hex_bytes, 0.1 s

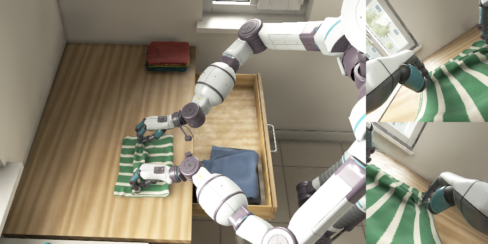R -157 1476 1246, -50 86 0, -86 -50 2, 0, tips 24 52 151, 32 70 155, 6 65 152. L -160 1477 1011, -50 87 0, 86 50 -2, 0, tips 22 -53 151, 28 -70 154, 6 -65 152. Base. Camera 1618, 1 74 67, 100 -1 0

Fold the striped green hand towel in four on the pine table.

804821815800800800FFF8008008008008008008008008007FB7E1814800800800FFF800800800800800800800800800800800800
